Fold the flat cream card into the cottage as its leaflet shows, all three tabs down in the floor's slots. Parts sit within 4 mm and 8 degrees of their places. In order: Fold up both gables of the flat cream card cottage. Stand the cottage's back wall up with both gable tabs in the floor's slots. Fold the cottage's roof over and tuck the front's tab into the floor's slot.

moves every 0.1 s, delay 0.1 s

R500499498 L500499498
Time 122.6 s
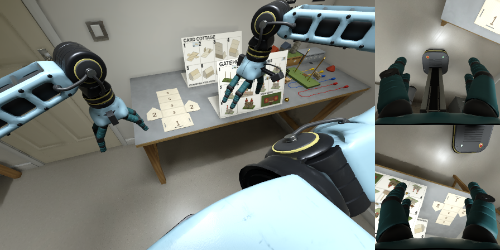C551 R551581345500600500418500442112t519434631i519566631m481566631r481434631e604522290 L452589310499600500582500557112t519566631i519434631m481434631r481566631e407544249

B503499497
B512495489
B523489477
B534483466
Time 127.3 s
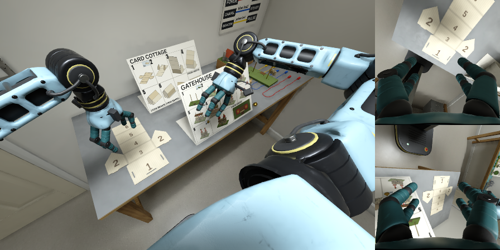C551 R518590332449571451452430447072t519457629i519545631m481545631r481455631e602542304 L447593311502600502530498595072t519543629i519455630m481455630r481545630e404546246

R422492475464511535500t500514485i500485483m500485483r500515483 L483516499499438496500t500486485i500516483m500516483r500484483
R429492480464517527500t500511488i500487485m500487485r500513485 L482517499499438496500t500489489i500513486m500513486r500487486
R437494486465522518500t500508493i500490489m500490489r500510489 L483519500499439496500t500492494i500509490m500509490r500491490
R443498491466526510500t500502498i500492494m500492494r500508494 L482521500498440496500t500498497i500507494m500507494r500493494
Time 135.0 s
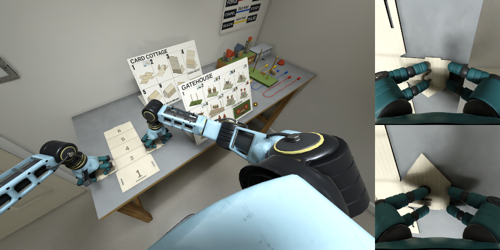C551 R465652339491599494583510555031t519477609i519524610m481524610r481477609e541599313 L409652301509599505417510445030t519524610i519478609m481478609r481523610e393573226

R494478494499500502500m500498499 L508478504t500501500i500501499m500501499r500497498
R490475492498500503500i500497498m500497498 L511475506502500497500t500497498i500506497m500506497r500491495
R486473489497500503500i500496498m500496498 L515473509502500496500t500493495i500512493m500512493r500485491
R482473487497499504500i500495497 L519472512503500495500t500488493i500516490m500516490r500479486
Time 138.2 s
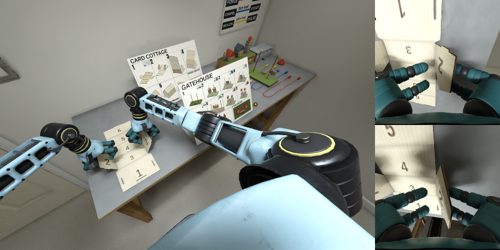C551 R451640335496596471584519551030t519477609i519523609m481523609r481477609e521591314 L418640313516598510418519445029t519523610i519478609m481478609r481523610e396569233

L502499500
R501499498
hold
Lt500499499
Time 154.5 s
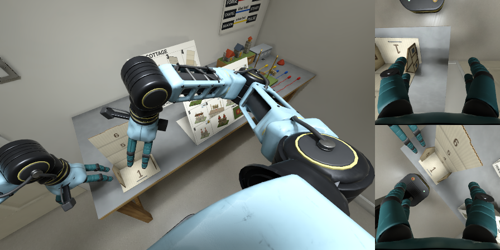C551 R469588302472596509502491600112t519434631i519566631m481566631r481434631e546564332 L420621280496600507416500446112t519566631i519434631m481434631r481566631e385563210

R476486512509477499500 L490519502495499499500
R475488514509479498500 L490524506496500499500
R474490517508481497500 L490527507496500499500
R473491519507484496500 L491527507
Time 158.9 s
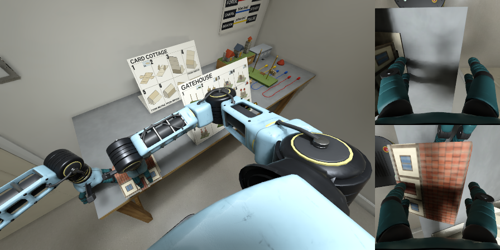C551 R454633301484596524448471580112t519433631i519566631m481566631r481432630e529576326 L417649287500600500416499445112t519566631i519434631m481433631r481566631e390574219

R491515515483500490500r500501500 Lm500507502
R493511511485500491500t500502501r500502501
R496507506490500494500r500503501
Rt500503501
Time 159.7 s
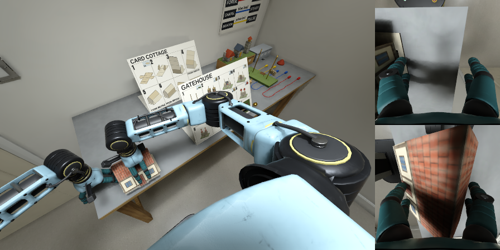C551 R451638305497600504446495584112t518434631i519566631m481566631r481434631e526578325 L417649287499600500416499445112t519566631i519434631m481434631r481566631e390574218

R499501501500500500500t500501500i500488499m500487500r500501500
R499501501499500500500
R499502501i500490499m500490499
R499502501499500499500t500506502i500498502m500498502r500508503
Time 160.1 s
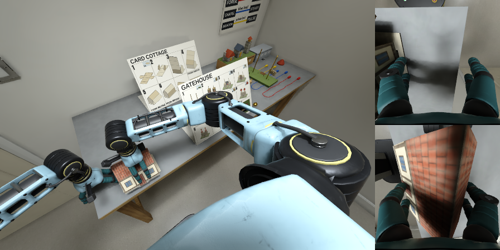C551 R451638306497600503446496584107t518434630i519557631m481556631r481433630e526578324 L417649287500600500416499445112t519566631i519434631m481434631r481566631e390574218

R499502501t500514504i500489504m500489504r500521506
R499503501t500521505i500479504m500478504r500531506
R499503501500500500500t500519504i500475503m500474502r500530505
R500505501i500475502m500475501
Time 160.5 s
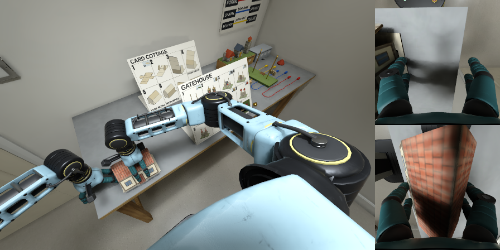C551 R450639307498600503446496584096t518442633i519554633m481553633r481441633e525578324 L417649287499600500416499445112t519566631i519434631m481434631r481566631e390574219

R500505500i500476501m500476501r500521503
R501506499
R501507499500500500500
R501508499501500501500
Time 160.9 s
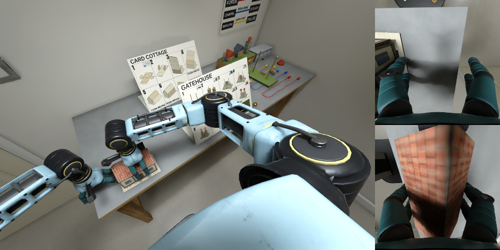C551 R450639307497600504446495584089t518445634i519551633m481551633r481445634e525578324 L417649287499600500416499445112t519566631i519434631m481434631r481566631e389574219

R501509498503500502500
R501510498504500503500e502500501
R501511499505500503500t500511502i500479501m500479501r500522502 Lm500506503
R501512499506500503500
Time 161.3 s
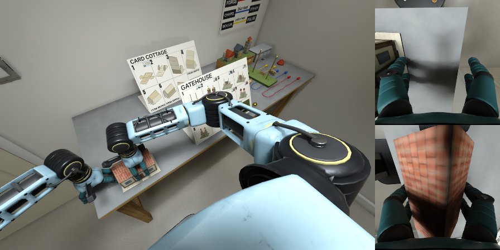C551 R450640307494599508446490584089t518445634i519551633m481550633r481445634e526578325 L416649287499600500416499445112t519566631i519434631m481434631r481566631e389574219

R501513499507500504500
R501514499508500505500 Lm500506502
R501515499507500505500
R501515499506500503500
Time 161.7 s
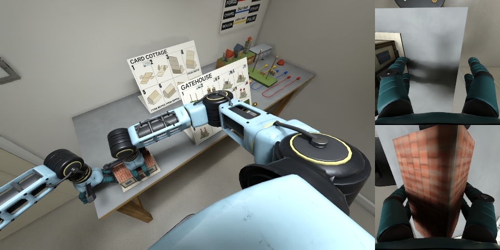C551 R450641307489598515447481583090t518444633i519551633m481550633r481444634e527578325 L416649288499600500416499445112t519566631i519434631m481434632r481566631e389574219

R501516499503500501500
R501517500500500499500
R501519500496500497500 Li500503502
R500520501492500495500
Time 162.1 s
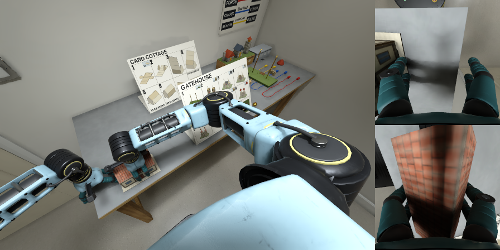C551 R449641307488598517447479582092t518444633i519552633m481552633r481444633e526578326 L416649288499600500417499445112t519566631i519434631m481434631r481566631e389574220

R500522501488499492500
R500521501486499490500 Li500503501
R501515500490500493500 Lm500505502
hold
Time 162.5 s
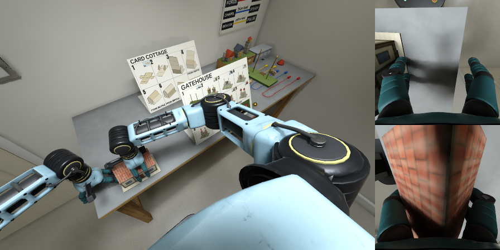C551 R450645307497600504446495584090t518445633i519551633m481550633r481445633e525579324 L416649288500600500416500445112t519566631i519434632m481434631r481566631e389574219

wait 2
Rt500510502i500479502m500479501r500520503 Li500504501
Rt500502501i500489502m500489502r500511503 Lm500506501
Rt500488496i500510499m500511499r500490498
Rt500472489i500532489m500533489r500474490
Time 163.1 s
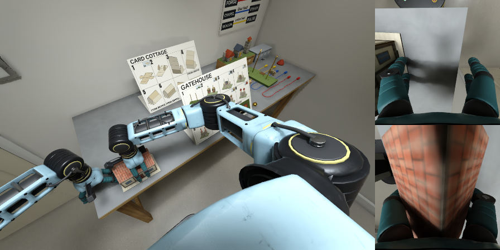C551 R450645307497600503446496584090t518445633i519552633m481551633r481445633e524580324 L416649288499600500417499445112t519566631i519434631m481434631r481566631e389574219

Rt500467483i500537484m500537484r500470485 Lm500505502
Rt500476485i500530483m500530483r500470481
Rt500485489i500519487m500518487
Rm500510492 Li500504501
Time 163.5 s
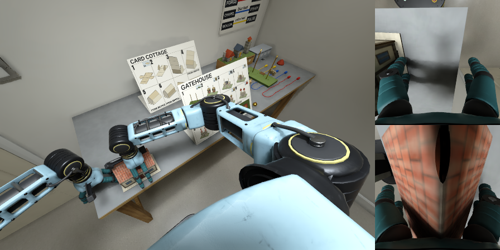C551 R450646307497600503446496584112t518413619i519585621m481585621r481417621e525580324 L416649288499600500416499445112t519566631i519434631m481434631r481566631e389574219

hold
Rm500502498
R501502501r500496497 L500500499
R501496501 L501496500
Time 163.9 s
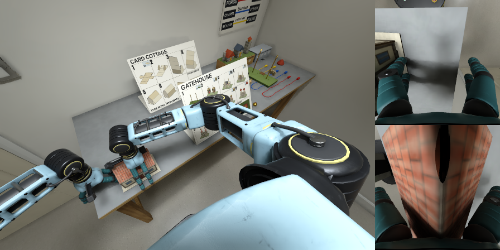C551 R450646307497600503446496584112t518406613i519595613m481595613r481409616e525580324 L416649288499600500416499445112t519566631i519434631m481434631r481566631e389574219

R501487501 L500491500
R501478501 L500487499
R504467500 L499483497i500499500m500501501
R506459500e504481509 L499480496i500497500m500497499
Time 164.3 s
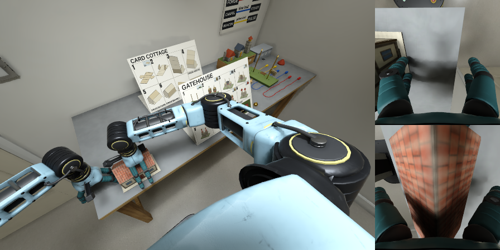C551 R451641306498600502446498584112t518406613i519595613m481594613r481405613e526579323 L417646287498600499416498445112t519566631i519437632m481438633r481566631e390573218

R511453501 L499477495501500499500m500496499
R514450504 L499474495501500498500
R517453505 L499470494502500497500m500498499
R520459506 L500467493502500495500
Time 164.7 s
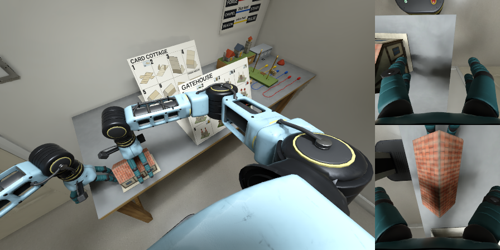C551 R454625307498600502446497584112t518406613i519595613m481594613r481405613e528572327 L416638285499600500416499445112t519566631i519434632m481435632r481566631e388570216

R524466506 L501463492504500494500
R529472506 L501460490504500493500
R533477507 L502456489505500493500
R535482507 L502456489505500492500
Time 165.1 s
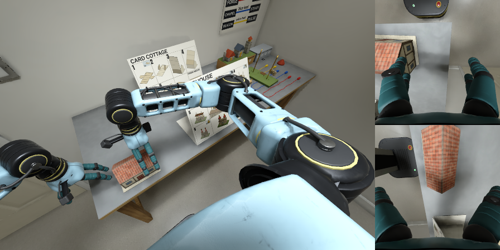C551 R462614309498600502446497584112t518406613i519595613m481594613r481405613e535568330 L416625283506600504417508445112t519566631i519434632m481434631r481566631e385566210

R527489506 L502467492
hold
hold
R501500500 L500499500
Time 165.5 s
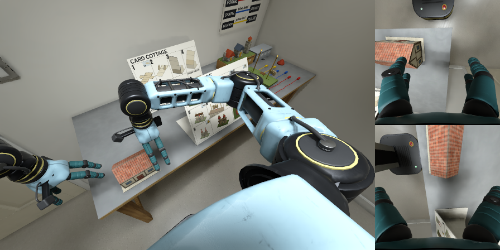C551 R470610312498600502446497584112t518406613i519595613m481594613r481405613e543566332 L416615281512599508417514446112t519566631i519434632m481434631r481566631e383562204

hold
hold
hold
hold
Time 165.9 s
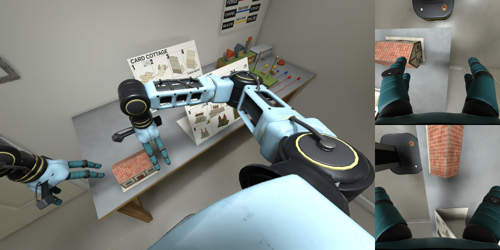C551 R470610311498600502446498584112t518406613i519595613m481594613r481405613e544566332 L417615281512599508417515446112t519566631i519434632m481434631r481566631e384562204

R501500499
hold
hold
hold
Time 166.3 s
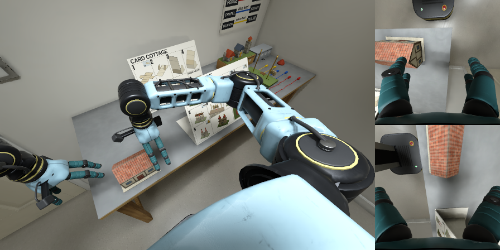C551 R470610311498600502446498584112t518406613i519595613m481594613r481405613e544566332 L417615281512599508417514446112t519566631i519434632m481434631r481566631e384562204

hold
hold
hold
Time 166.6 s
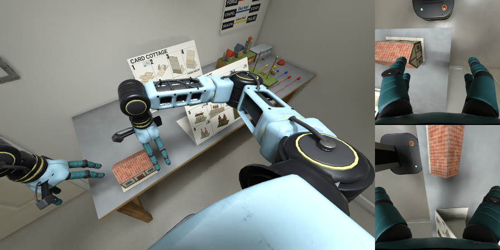C551 R470610311498600502446498584112t518406613i519595613m481594613r481405613e544566332 L417615281512599508417514446112t519566631i519434632m481434631r481566631e384562204

hold
hold
hold
hold
hold
R501499499
done
